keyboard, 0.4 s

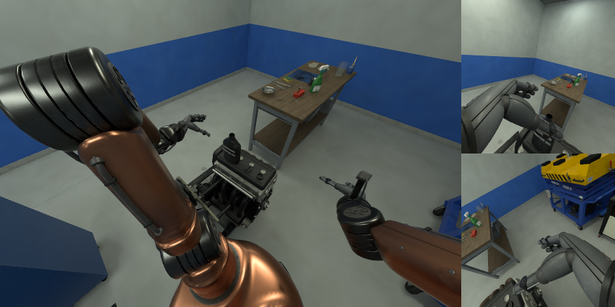R 326 418 245, -13 45 88, 93 35 -4, 81, tips 13 -10 103, 18 89 104, 3 90 105, -11 90 102. L -101 395 493, 84 46 29, 26 14 -96, 81, tips 13 10 103, 18 -89 104, 3 -89 105, -11 -90 102. Camera 1749, 0 76 66, 100 0 0

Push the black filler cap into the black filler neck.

R> f7 L> f7
